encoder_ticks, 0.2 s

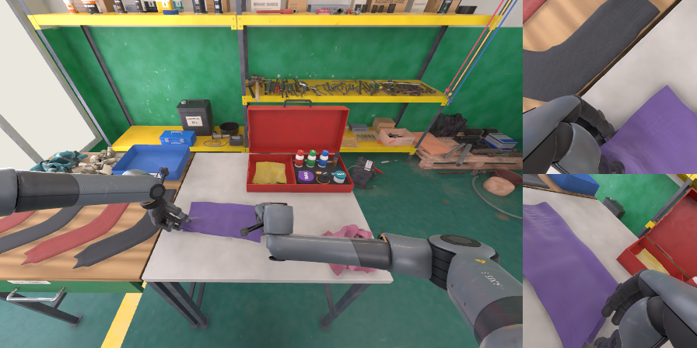R joints 46 41 -77 111 16 -68 78, 522 -4 862, 1 0 -100, 98 21 1, 26, tips 17 25 124, 25 68 125, 6 68 124, -13 41 67. L joints 81 74 -110 100 107 -47 116, 539 278 862, -7 -74 -67, -5 -67 74, 20, tips 16 -28 123, 25 -65 124, 6 -65 125, -13 -40 67. Torso joints 699. Base. Head 0 42. Camera 134 0 1461, 74 0 -67, 0 -100 0
2575,2515,1167,3305,2233,1272,2939,26,17,25,124,25,68,125,6,68,124,-13,41,67,2967,2890,796,3187,3261,1515,3365,20,16,-28,123,25,-65,124,6,-65,125,-13,-40,67,699,0,0,2048,2049,2527

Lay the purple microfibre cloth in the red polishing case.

2585,2534,1168,3336,2247,1264,2936,26,17,25,124,26,69,124,6,68,124,-13,41,66,2966,2913,802,3186,3272,1503,3337,20,16,-29,123,25,-65,124,6,-65,125,-13,-40,67,699,0,0,2048,2048,2526
